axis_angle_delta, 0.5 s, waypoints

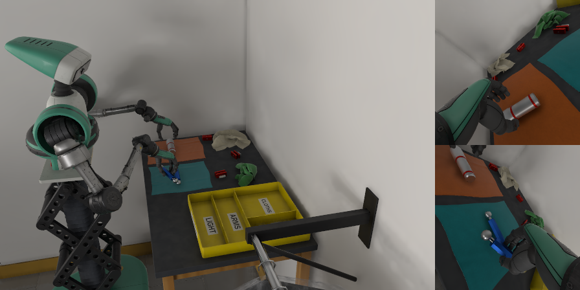R 390 21 70, 7 -11 -99, 88 47 1, 21, tips 15 29 124, 21 65 126, 4 64 126, -12 62 121, -28 61 109. L 425 352 83, 10 1 -99, -99 -1 -10, 55, tips 15 -12 124, 21 -81 125, 4 -82 126, -12 -82 122, -27 -83 110. Base. Camera 329 -1633 1069, 16 87 -47, 98 -19 -3

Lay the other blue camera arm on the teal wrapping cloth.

right position: -0.1 4.0 -1.3; rotation: 0.01 0.01 -1.00 18.4; gripper: 0.5; thumb: 0.1 2.1 -0.7; index: -0.1 -1.3 -0.4; middle: 0.0 -0.6 -0.2; ring: 0.0 -0.1 0.0; little: 0.0 0.0 0.0
left gripper: 5.5; thumb: 0.0 0.0 0.0; index: 0.0 0.0 0.0; middle: 0.0 0.0 0.0; ring: 0.0 0.0 0.0; little: 0.0 0.1 0.0
base: 0.0 0.0 0.0
